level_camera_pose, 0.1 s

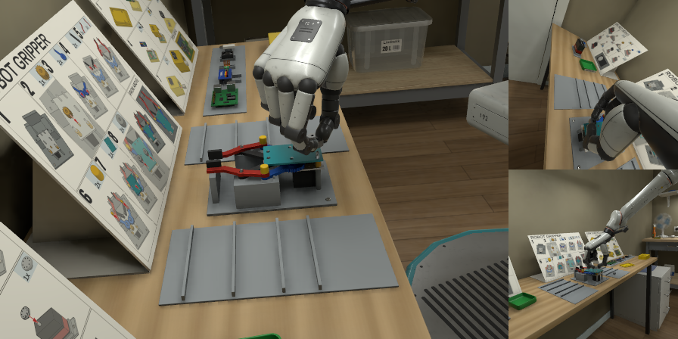R 55 376 708, -2 100 -3, -56 -4 -82, 4, tips 26 48 155, 26 82 157, 9 64 91, -14 60 82, -31 59 74. Camera 1255, -4 50 87, 100 9 0
R514594427498600497444496418004t500500500i500500500m500500500r500500500l500500500

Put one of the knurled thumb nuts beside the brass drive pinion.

R514595428498600497444497417000t501504499i500497499l501500500
